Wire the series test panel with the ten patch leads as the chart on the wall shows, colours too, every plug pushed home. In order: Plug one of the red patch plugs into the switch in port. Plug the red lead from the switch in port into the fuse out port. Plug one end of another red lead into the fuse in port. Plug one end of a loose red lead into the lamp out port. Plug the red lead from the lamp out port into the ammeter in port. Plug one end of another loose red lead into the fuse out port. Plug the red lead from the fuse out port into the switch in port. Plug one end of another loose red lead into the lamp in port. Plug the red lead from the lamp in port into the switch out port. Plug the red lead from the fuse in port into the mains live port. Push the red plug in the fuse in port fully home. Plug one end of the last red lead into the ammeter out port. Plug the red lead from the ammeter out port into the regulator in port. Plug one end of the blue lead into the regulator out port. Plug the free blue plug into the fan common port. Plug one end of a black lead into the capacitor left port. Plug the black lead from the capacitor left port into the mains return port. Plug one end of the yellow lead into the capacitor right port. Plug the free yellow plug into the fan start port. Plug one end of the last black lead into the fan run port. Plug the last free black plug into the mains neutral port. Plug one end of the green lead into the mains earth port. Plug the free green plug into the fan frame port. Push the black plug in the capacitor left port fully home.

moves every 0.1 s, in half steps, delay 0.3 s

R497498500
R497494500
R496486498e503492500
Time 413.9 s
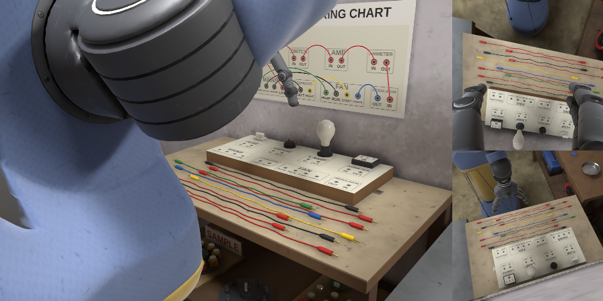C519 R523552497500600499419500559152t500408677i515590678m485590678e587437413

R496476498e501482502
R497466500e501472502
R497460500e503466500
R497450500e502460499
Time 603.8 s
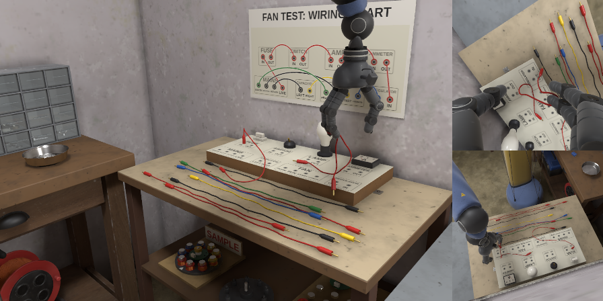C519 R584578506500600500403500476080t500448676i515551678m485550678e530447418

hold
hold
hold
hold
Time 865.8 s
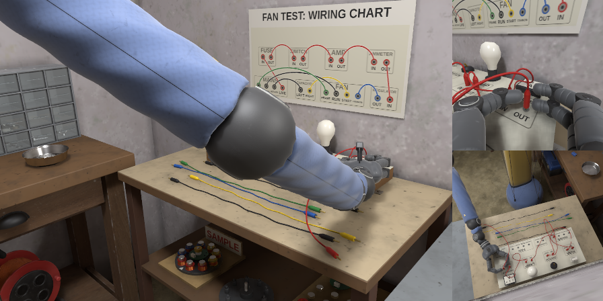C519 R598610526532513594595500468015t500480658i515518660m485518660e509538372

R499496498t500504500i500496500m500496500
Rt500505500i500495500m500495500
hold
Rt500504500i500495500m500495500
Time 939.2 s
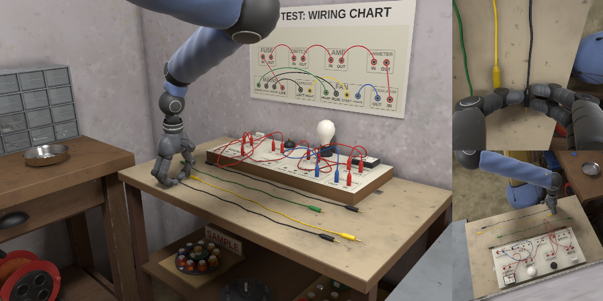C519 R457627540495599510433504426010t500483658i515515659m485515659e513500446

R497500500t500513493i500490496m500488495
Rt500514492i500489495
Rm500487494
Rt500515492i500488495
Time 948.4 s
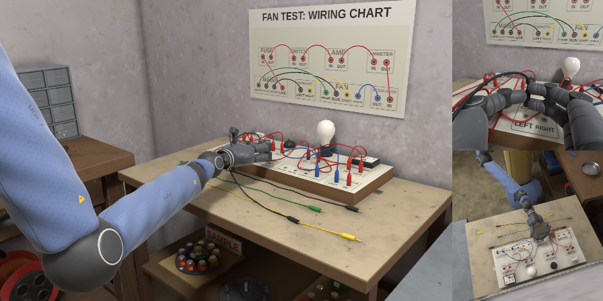C519 R525605556558508581582498442002t500487659i515510660m485512661e444588381

R501504504
R501502504
R500502503
R498502501
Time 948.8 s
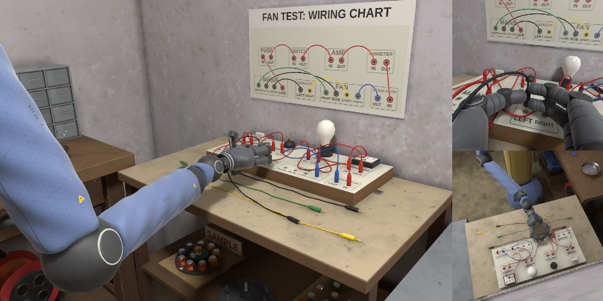C519 R525607557558507581582496442002t500487659i515510660m485512661e444588382

R497502500
R496500498
R496500498e510496499
R497500500e510496499
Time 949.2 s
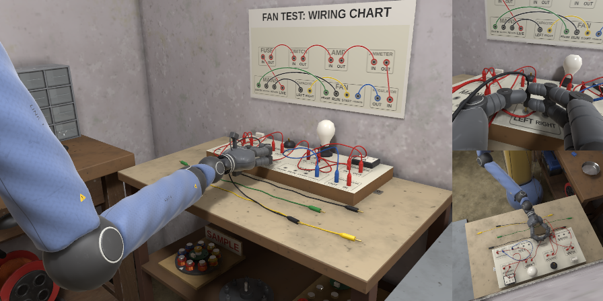C519 R526608557558507581582496442002t500487659i515510660m485512661e444588383

Rt500514491i500489494m500487493e504498502
R497500500t500513492i500490494m500488493
Rt500515490i500488493m500486492
Rt500516489i500487492m500485491
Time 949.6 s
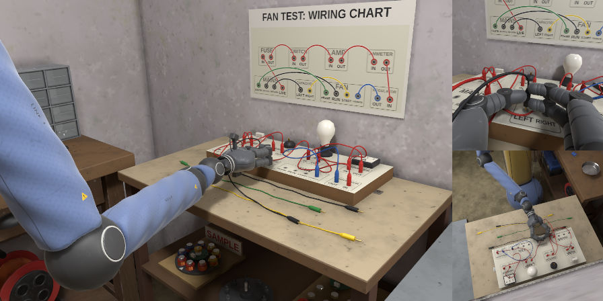C519 R526609557558507581582496442002t500487659i515510660m485512661e445587383

Rt500518488i500486491m500484491
hold
R496502498497500500500
R496506498
R497512500
R496516498
R496514498
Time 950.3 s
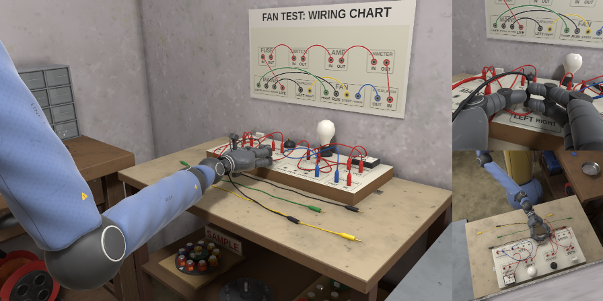C519 R526609557558508581582496442001t500487659i515510660m485512661e445587383

R497516497
R497518497
R496520498
hold
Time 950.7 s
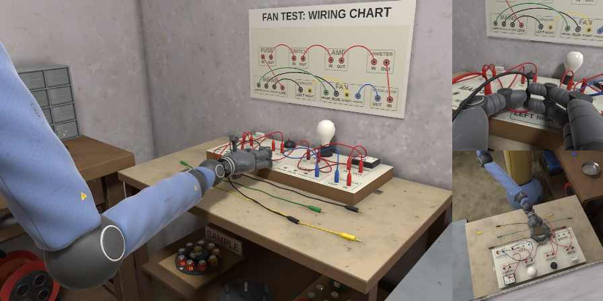C519 R526611557558507581582496442001t500487659i515510660m485512661e444588384

hold
R496508498
R496502498
R497500497
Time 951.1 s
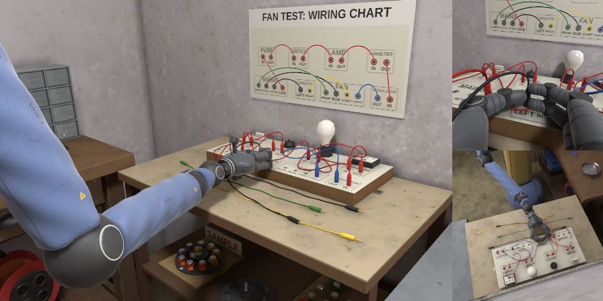C519 R526612557558507581582495442001t500487659i515510660m485512661e444588384

hold
hold
Rt500516489i500488492m500486491
R496500498t500507494i500496496m500494495
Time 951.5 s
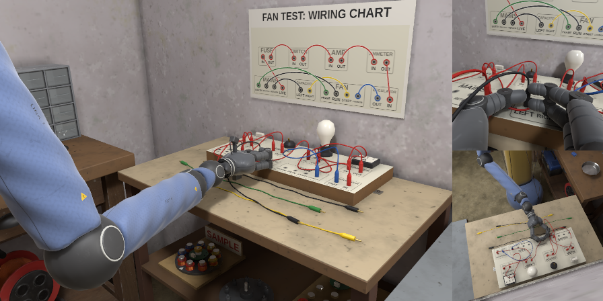C519 R526611557558508581582495442001t500487659i515510660m485512661e444588384

Rt500497499i500505499m500503498
Rt500494499i500508500m500506499
Rt500493500i500509500m500507499
Rt500494501i500506501m500507501
Rt500497501i500502501m500506501
Rm500505501
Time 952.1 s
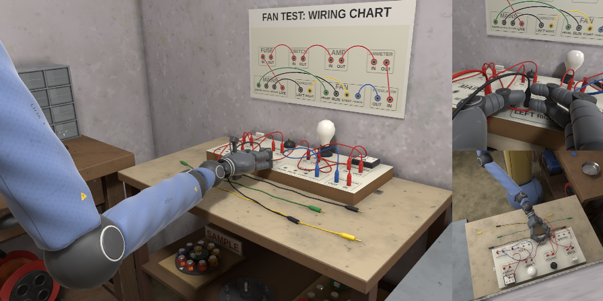C519 R525611557558508581582495442011t500482658i515516660m485515659e444588384

Ri500499500
Rm500504501
Rt500501499
Rm500503502
hold
R496500493t500501500m500502502
R491498486
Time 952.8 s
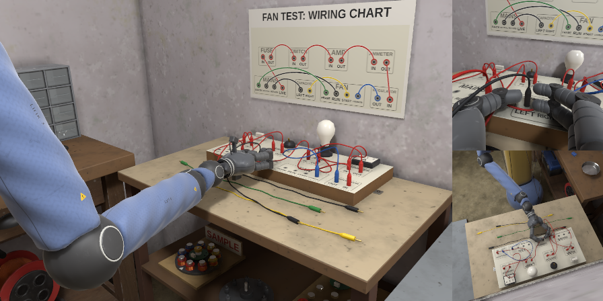C519 R525611557558508581582496442016t500480658i515518660m485519659e444588383

R482494476m500501501
R471484462
R473476447497500503500m500499500e500498438
R489474428491500508500m500498499e515488422
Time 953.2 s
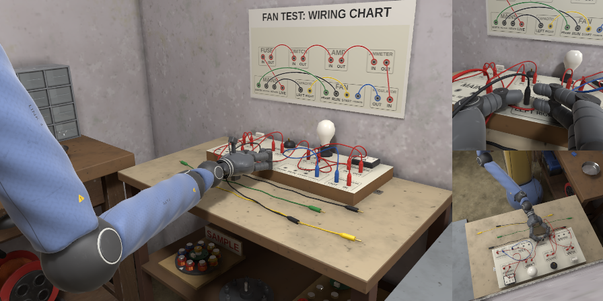C519 R524611554558508581582496442016t500481658i515518660m485521662e443588380

R503468417483500511500t500493501i500506500m500504499e526480413
R508460413479500515500e538472411
R510452421485492513500t500494500i500506500
R514444439501480504500
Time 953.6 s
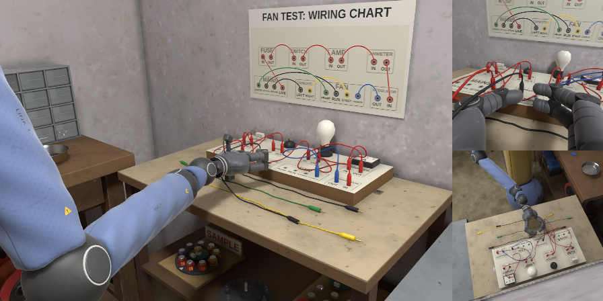C519 R521606539557517580582496442017t500480658i515519660m485520661e445586364

R519448451513468500500
R524458451520456499500
R527470451523448502500e595414423
R527480451523446502500e591416447
